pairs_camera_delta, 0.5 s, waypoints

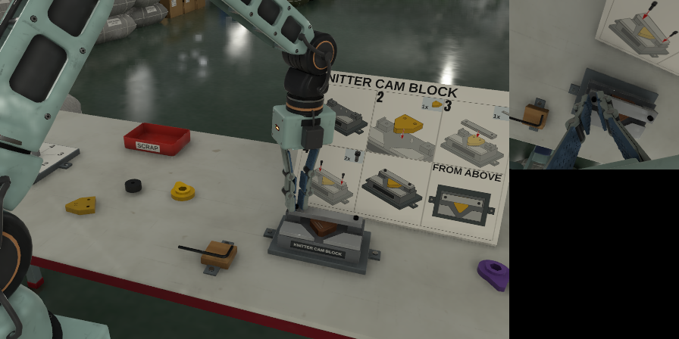R 80 56 840, -2 88 47, 95 -13 28, 13. Base. Camera 530, 3 -88 -48

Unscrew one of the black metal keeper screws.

position x=+3 y=+6 z=-9 rotation rx=+0.0 ry=+0.2 rz=+0.1 | base forward=+0 left=+0 turn_left=+0.0
